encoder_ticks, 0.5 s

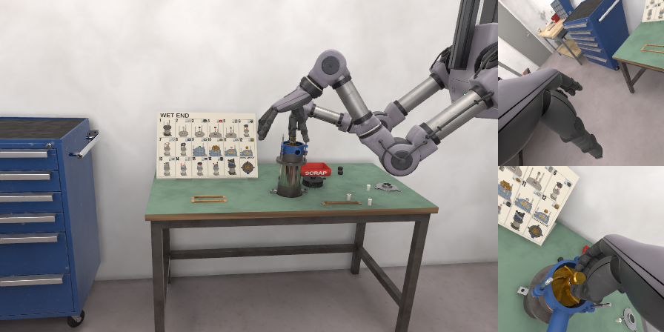R joints 39 -1 66 -37 -96 72, 613 -362 263, 0 1 -100, 20 -98 -1, 24, tips 15 27 125, 22 67 125, 5 66 125, -12 43 56, -28 40 51. L joints 39 3 105 3 -108 1, 590 285 412, 0 0 -100, -100 0 0, 96, tips 15 12 123, 26 -105 124, 5 -106 125, -16 -106 122, -40 -102 103. Torso joints 518. Base. Camera 493 1326 653, 17 -94 -30, -98 -19 4
2495,2036,2794,1627,959,2871,24,15,27,125,22,67,125,5,66,125,-12,43,56,-28,40,51,2494,2081,3246,2083,825,2058,96,15,12,123,26,-105,124,5,-106,125,-16,-106,122,-40,-102,103,518,0,0,2048

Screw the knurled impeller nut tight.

2362,2163,3069,2062,1120,2201,28,15,26,124,22,68,125,5,68,125,-12,42,61,-28,39,55,2494,2080,3246,2082,825,2057,96,15,12,123,26,-105,124,5,-106,125,-16,-106,122,-40,-102,103,518,0,0,2048
